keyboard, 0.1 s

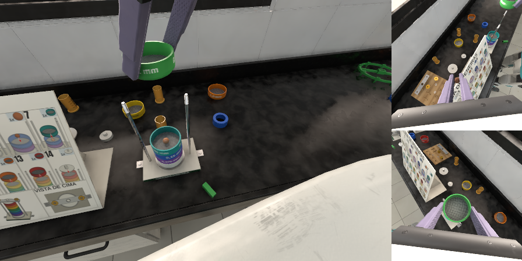R -72 119 254, -42 86 27, 52 -1 85, 81. L -526 115 193, 34 85 40, 76 0 -65, 17. Base. Head -22 51. Camera 1343, 0 77 63, 100 0 0

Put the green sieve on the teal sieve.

R> a1 f12 s11 e4 x5 L> x5
